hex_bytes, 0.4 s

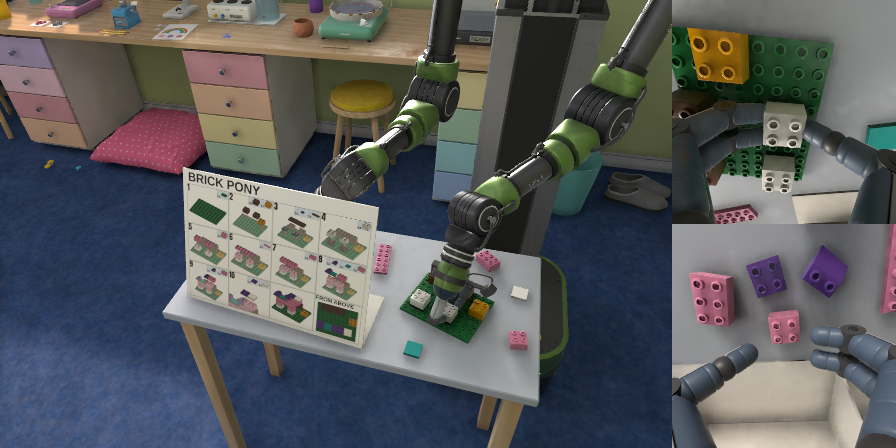R -63 801 853, 0 100 -1, 94 0 -33, 43, tips 0 -30 130, 12 29 131, -12 29 131. L 188 830 679, 1 100 2, -60 2 -80, 27, tips 0 22 129, 12 -22 130, -12 -22 130. Base. Camera 848, -3 65 76, 100 5 0

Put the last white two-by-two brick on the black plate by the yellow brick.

7F98079438118157E3A9D8008008008008008008008008008007FE7A5800800800BF180086881A8007A380B8007A4812800800800
